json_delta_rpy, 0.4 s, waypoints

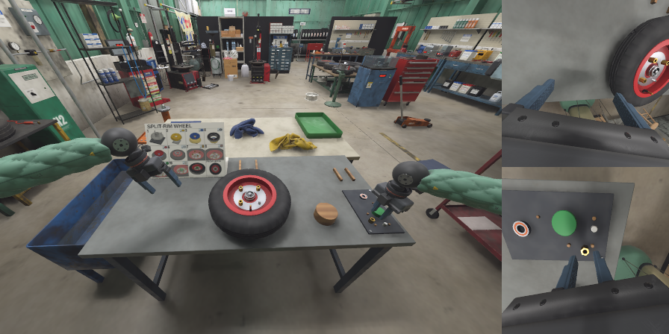R 529 -542 854, 0 0 -100, -97 -24 0, 30. L 603 301 969, 0 -34 -94, -6 -94 34, 110. Base. Camera 144 -5 1427, 77 -4 -63, -5 -100 0

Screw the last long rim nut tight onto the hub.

{"right": {"position": {"x": 0.5, "y": 3.9, "z": -42.5}}, "left": {"position": {"x": 0.2, "y": 0.0, "z": -0.1}}}
